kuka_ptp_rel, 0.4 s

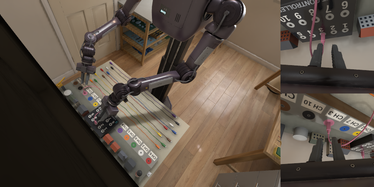R joints 5 30 -9 82 -41 -29 21, 562 -257 921, 55 30 -78, -56 83 -8, 19. L joints 19 0 -31 70 7 -50 8, 632 28 937, 61 -10 -79, 28 95 9, 19. Torso joints 924. Base. Camera 738 342 1661, -45 -32 -84, -70 71 10

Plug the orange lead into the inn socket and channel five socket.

R: PTP_REL {A1 -5.89, A2 9.41, A3 -8.21, A4 17.90, A5 15.18, A6 -14.87, A7 -12.35}
L: PTP_REL {A1 4.58, A2 15.88, A3 -21.07, A4 13.30, A5 16.95, A6 -20.43, A7 -9.62}
